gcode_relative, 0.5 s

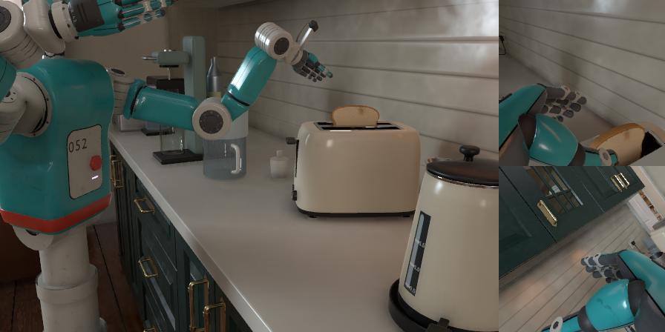R 331 -154 426, 44 88 17, 87 -46 18, 63, tips 10 -8 81, 14 69 82, 3 70 83, -8 70 80, -19 69 68. L 448 369 305, 77 31 -56, 36 -93 -2, 50, tips 10 -1 82, 14 -61 83, 3 -61 83, -8 -61 80, -18 -60 72. Camera 648 -649 371, -34 90 -26, 94 35 0

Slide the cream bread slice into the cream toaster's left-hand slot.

T1 G91 G1 X-0.3 Y-0.1 Z0.0
T2 G91 G1 X-28.0 Y-11.4 Z18.9 A0.0 B0.0 C0.0 S50.8
